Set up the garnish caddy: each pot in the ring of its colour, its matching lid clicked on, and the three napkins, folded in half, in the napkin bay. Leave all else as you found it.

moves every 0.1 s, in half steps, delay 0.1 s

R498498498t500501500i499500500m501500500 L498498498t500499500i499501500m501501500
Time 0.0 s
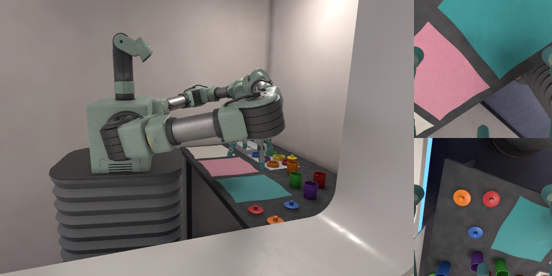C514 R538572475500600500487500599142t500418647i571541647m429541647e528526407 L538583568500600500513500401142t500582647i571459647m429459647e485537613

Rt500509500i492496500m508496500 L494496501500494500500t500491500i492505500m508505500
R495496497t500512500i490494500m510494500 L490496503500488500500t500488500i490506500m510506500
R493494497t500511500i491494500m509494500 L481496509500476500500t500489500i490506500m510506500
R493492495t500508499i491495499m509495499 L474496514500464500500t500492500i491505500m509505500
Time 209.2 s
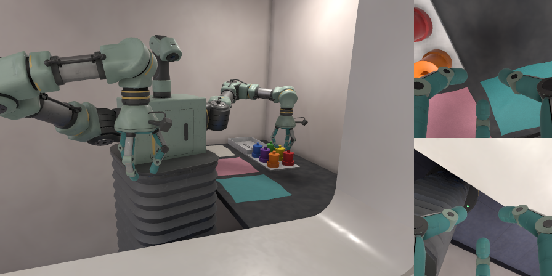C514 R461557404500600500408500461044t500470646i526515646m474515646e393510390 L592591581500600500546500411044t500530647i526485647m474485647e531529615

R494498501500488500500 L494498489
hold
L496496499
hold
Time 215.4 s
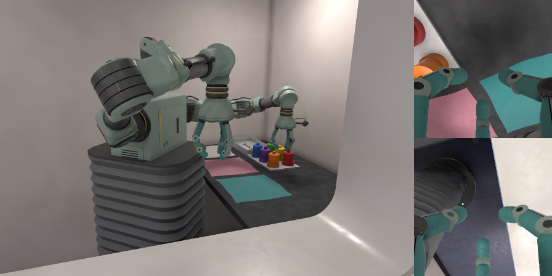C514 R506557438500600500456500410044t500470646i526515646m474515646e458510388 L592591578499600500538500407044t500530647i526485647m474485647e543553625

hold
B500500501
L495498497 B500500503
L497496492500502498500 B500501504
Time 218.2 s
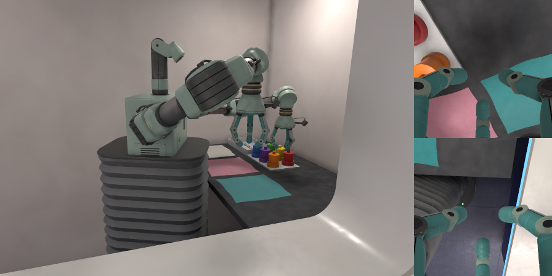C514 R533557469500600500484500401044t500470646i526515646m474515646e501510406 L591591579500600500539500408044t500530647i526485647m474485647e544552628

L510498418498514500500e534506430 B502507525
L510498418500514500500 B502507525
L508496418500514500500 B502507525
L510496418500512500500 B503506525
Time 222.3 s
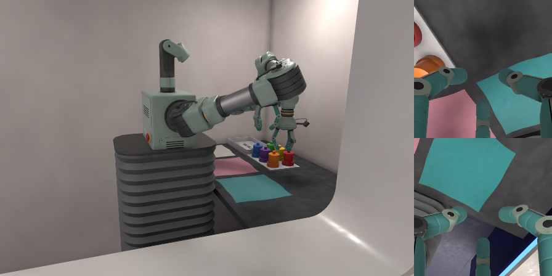C514 R556557529500600500528500404044t500470646i526515646m474515646e555509460 L592592576500600500537500407044t500530647i526485647m474485647e535546615

Le496454503
Le499454496
Le497452494
Le497452490
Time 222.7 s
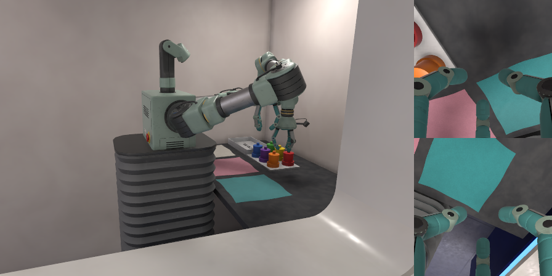C514 R556557528500600500528500404044t500470646i526515646m474515646e555510460 L592592576500600500537500407044t500530647i526485647m474485647e534539617

Le496454488
Le496454484
Le495454481
Le495454477
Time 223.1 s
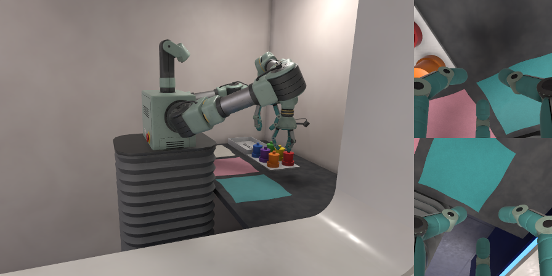C514 R556557528500600500528500404044t500470646i526515646m474515646e555510460 L592592576500600500537500407044t500530647i526485647m474485647e533531616

Le494456473
Le494458471
hold
hold
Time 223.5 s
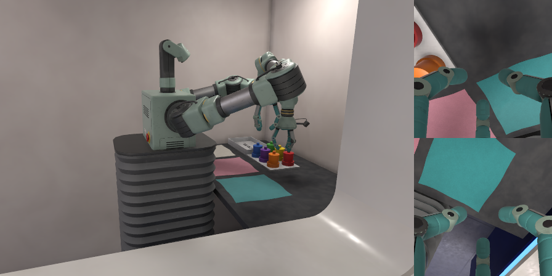C514 R556557528500600500528500404044t500470646i526515646m474515646e555510460 L592592576500600500537500407044t500530647i526485647m474485647e532522613

hold
hold
hold
R496510501t500499500i501501500m499501500 L482502499t500501500i501499500m499500500
R496526499 L467506495
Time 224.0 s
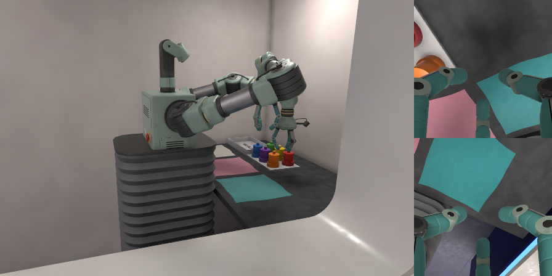C514 R556557529500600500528500404044t500470646i526515646m474515646e555510460 L592592576500600500537500407044t500530647i526485647m474485647e532520612

R497550496 L448512489500502500500e490484526
R497568494 L431518486500504500500
R499590492500498500500 L410524481500504500500
R499608492 L394530477500504500500
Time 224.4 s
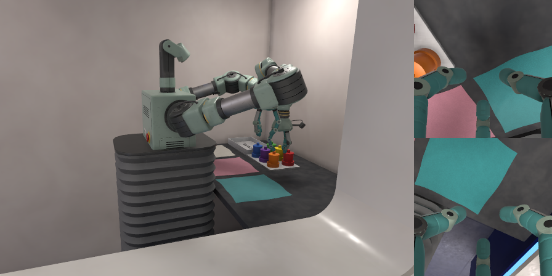C514 R556564528500600500528500404046t500469646i527516646m473516646e556514459 L586594574500600500536500407046t500531647i527484647m474485647e530517616

R499620492 L383532475500504500500
R499624492 L379534473500506500500
R499624490500498500500 L377534472498506500500
R499624490 L379536471498506500500
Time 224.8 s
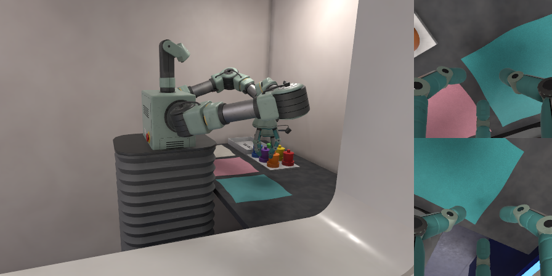C514 R557583526500600500529500404046t500469646i527516646m473516646e559525457 L568599570501600501534500406046t500531647i527484647m473485647e528514622

R497624490 L383546475
R497622492502498498500 L396558477500504502500
R497610496 L425570485
R498596498 L456574490
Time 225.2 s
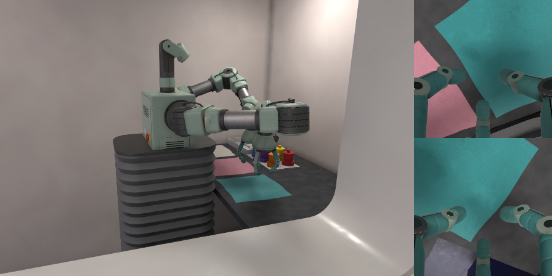C514 R557604525500600500530500405046t500469646i527516646m473516646e560537456 L549607566501600500531500405046t500531647i527484647m473485647e527514624

R498574500 L479566497
R498554500 L490554501
R496532501 L494532501
hold
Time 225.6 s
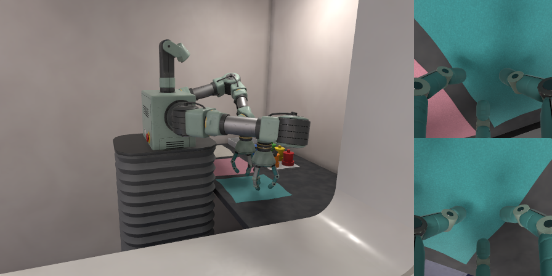C514 R557618524500600500530500405046t500469646i527516646m473516646e561546456 L544618565500600500531500405046t500531647i527484647m473485647e530521622

hold
hold
hold
hold
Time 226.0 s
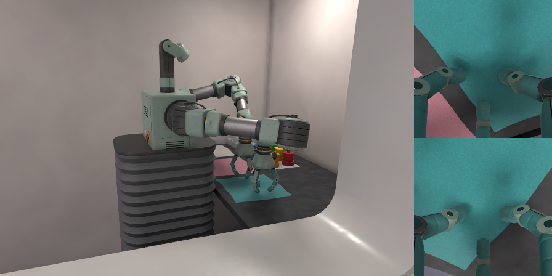C514 R557620524500600500530500405046t500469646i527516646m473516646e561547456 L544620565500600500531500405046t500531647i527484647m473485647e531523622

hold
L498498502
R497496505 L497498505
hold
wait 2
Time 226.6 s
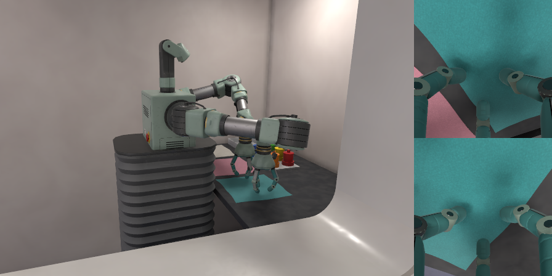C514 R557620525500600500530500405046t500469646i527516646m473516646e561547456 L544620565500600500531500405046t500531647i527484647m473485647e531523622

hold
R498502502 L496502501
R498508502 L496508501
R498514500 L496514501
R496514501 L498514502
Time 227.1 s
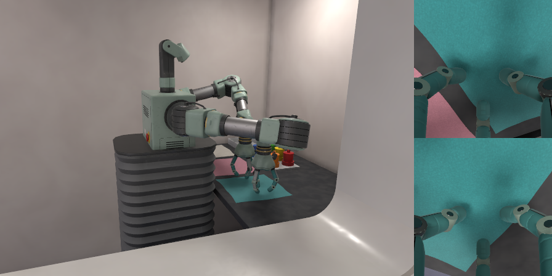C514 R557621525500600500530500405046t500469646i527516646m473516646e561548456 L543621565500600500531500405046t500531647i527484647m473485647e531523622

R496510501 L498510502
hold
hold
hold
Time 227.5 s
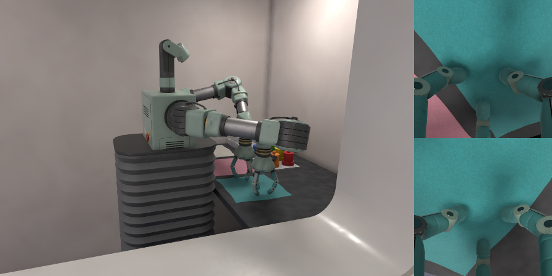C514 R557623525500600500530500405046t500469646i527516646m473516646e561549456 L544623565500600500531500405046t500531647i527484647m473485647e531525622

hold
R498500500 L496500501
R498502500 L496502501
R498504500 L498504500
R498504502 L498504500
R498504502 L498506502
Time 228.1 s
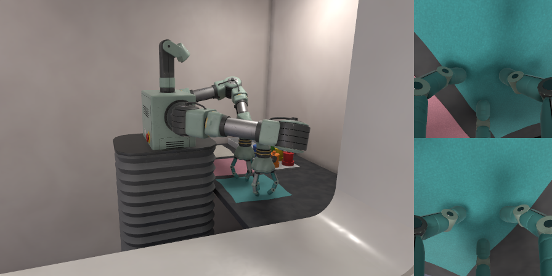C514 R557624525500600500530500405046t500469646i527516646m473516646e561549456 L544624565500600500531500405046t500531647i527484647m473485647e531525622

R496504503 L496506503
R496504501 L496506503
R496504501 L496504501
L498504500
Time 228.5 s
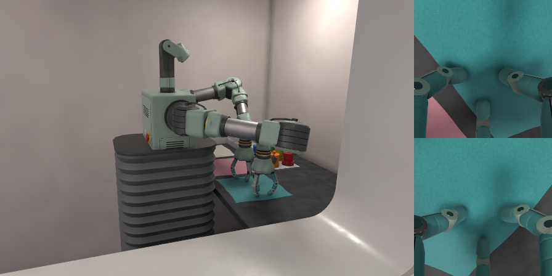C514 R557625525500600500530500405046t500469646i527516646m473516646e561550457 L544625565500600500531500405046t500531647i527484647m474485647e531526622

R498502500 L498504500
Lm499499500
R498502500m500500501 Lt500501500i500501500
Rt500501500i500499500
Rt500504499i495497499m504497499
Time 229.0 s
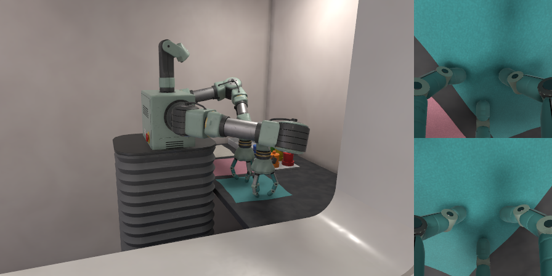C514 R557625525500600500530500405046t500469646i527516646m473516646e561550457 L544625565500600500531500405046t500530646i527484646m473485646e532527622

Rt500507498i492495498m507495498 Li499501501
Rm507496498
R498502502500500500500t500509498i489494496m513492496 Lt500496500i496503500m503502500
R499500504t500515495i482490491m520488491
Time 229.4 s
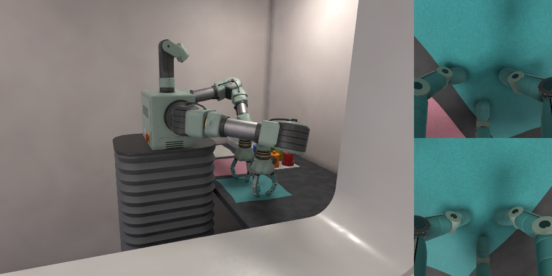C514 R556626524500600500530500405034t500475645i520512644m477513645e561550457 L544625565500600501531500405046t500531646i527484647m473484646e532527622

Rt500518493i480488489m523487488 Li496503500
R498500502t500515493i483490490m518490490 L496502499t500496500i500501500m504502500
Rt500510496i489494495m511494495 Lt500496500
Rt500492507i509507509m491507509 L498498500500500500500t500496500m504502500
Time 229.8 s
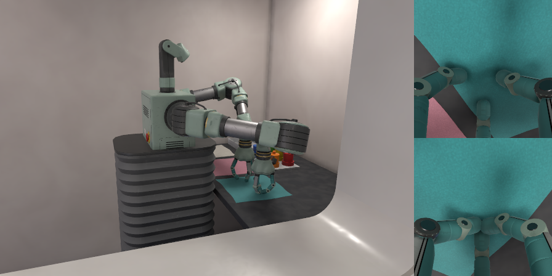C514 R557626525500600500530500405000t500490639i506502637m494502637e561551457 L544625565500600501531501405041t500526646i526484647m474485647e532526622

R498496500t500492507i508506509m492506509 L498498502t500496500m504502500
Rt500496505i506505507m494505507 Lt500496500m504503500
Rt500502503i501501503m499501503 Lt500496500m504502500
Rt500505502i499499502m501500502 Lt500496500m505503500
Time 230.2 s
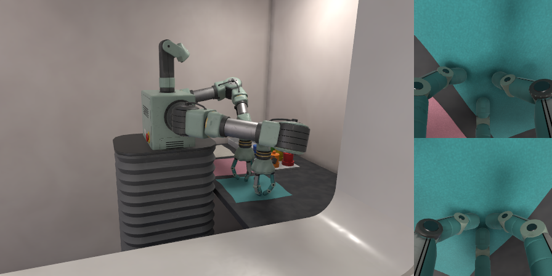C514 R557626525500600500530500405009t500487645i511506645m489506645e561550457 L544625565500600501531501405035t500521646i527485647m477487647e532526622

Rt500505501i498499501m502499501 Lt500496500
Rt500505501i497498501m503498501 Lt500496500m505503500
Rt500499500i496497500m504497500 Lt500496500m505503499
Rt500499500i496497500m504497500 Lt500496500m506503499
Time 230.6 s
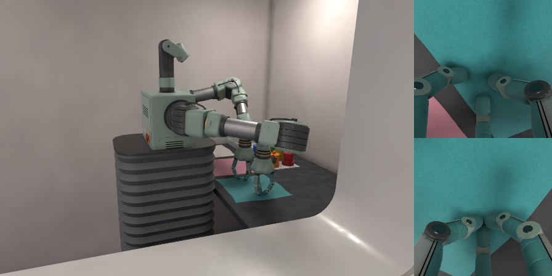C514 R557625525500600501531501405004t500491647i509506647m491505647e561550457 L543625566500600501531501405030t500516646i527485647m481489647e532526622

Ri495497499m505497499 Lt500496500
Rt500503499i497499498m503499498 Lt500496500m504502500
Rt500511495i487494492m514494492 Lt500496500m504502500
Rt500519489i479489484m522489484 Lt500496500m504502500
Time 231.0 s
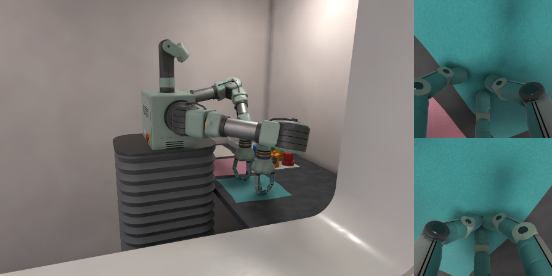C514 R557625525500600500530500405000t500490647i506503646m493502647e561550457 L544625565500600501531501405022t500511646i526485647m486492646e532526622

Rt500522486i475486479m526486479 Lt500496500m504502500
Rt500521487i476486480m525487480 Lt500495500m504502500
Lt500495500i500499500m504502500
Ri476487481 Lt500495500m505503500
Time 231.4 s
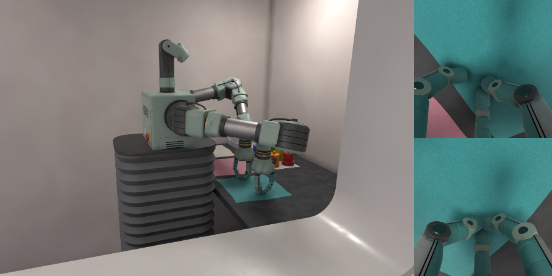C514 R557626525500600501531501405000t500493646i505502645m495502646e561550457 L544625566500600501531501405016t500506647i526485647m490494647e532526622

Lt500495500
Lm506504499
Lm507505499
hold
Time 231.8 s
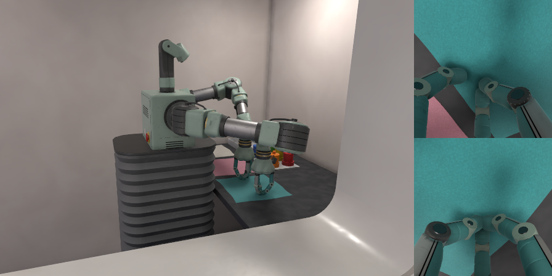C514 R557626525500600501530501405000t500493646i505502645m495502646e561550457 L543625565500600501531501405013t500503648i526484647m491494648e532526622

Lt500495497i497502499m506504496
Lt500486493i486508495m516510489
Lt500479487i477514489m525516480
Lt500477484i475515487m529518476
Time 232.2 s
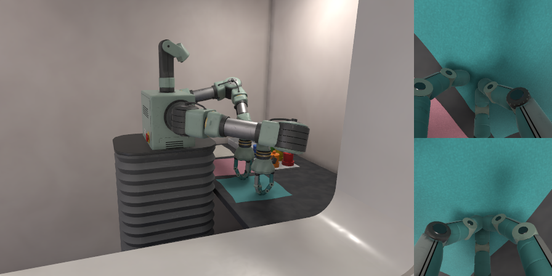C514 R557626525500600501530501405000t500493646i505502645m495502646e561550457 L543625565500600501531501405006t500501647i519489644m493494648e532526622

Li484510491m529520476
L498502502t500480486i490506494
hold
hold
L498504502
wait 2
R498494498 L498496502
R498486498 L498488502
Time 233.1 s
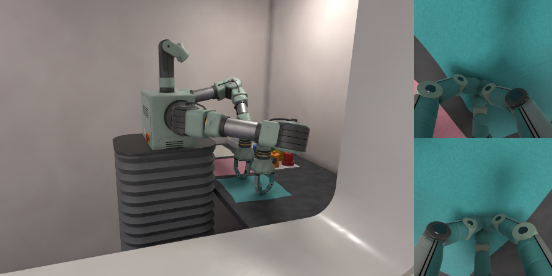C514 R557626525500600501530501405000t500493646i505502645m495502646e561550457 L544625565500600501531501405000t500499646i509494640m494492648e532526622

R498478498 L498480502
R496472501t500519488 L498474502
R494472503 L496472503
R496474503 L496472501
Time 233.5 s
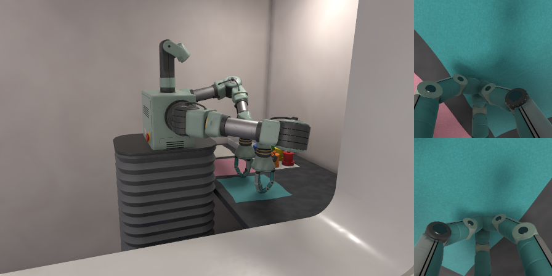C514 R557623525500600500530500405000t500493646i505503645m495502646e561549457 L544622565500600501531501405000t500499646i509494640m494491648e531525622

R498474502 L496474501t500484486m527521476
R498474500 L496476501t500491491i497502499m521517484
L498482500t500497496i505497503m513512491
R496488501t500514492i483490488m518490487 Lt500503499i513492505m504506497
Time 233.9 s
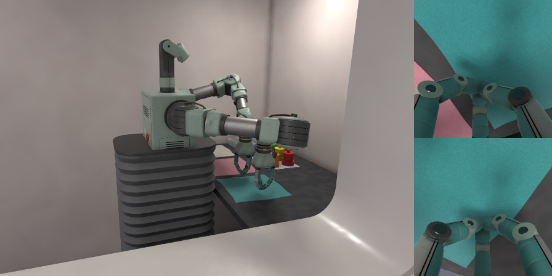C514 R557619525500600500530500405000t500493646i505503645m495502646e561547456 L544619565500600501531501405000t500501645i509495640m495492647e530522623

Rt500507496i491494494m510495493 Li512492505
Rt500501499i499499499m502499499 Lt500504501i505496505m501501500
Rt500501499 Li501499503
Rm502499498 Lm501500500
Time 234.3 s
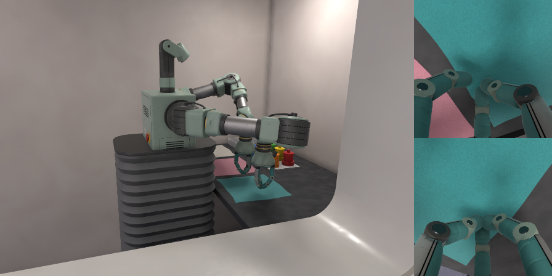C514 R557618525500600500530500405000t500492646i506503646m494503646e561546456 L544618565500600501531501405010t500506646i520488646m493494648e530521623

Li497502500
R498498502500502500500t500497500i502501500m498501500 Lt500516500m488493499
R498498502500506500500t500478503i520511503m481511503 L496498501500498500500t500521500i505497500m481489499
R498498502500512500500t500461503i536520503m464521503 L496498501500496500500t500524499i514492500m475486499
R496498503500518500500t500460501i538522501m461522501 L498498500500494500500t500528500i521488500m475486500
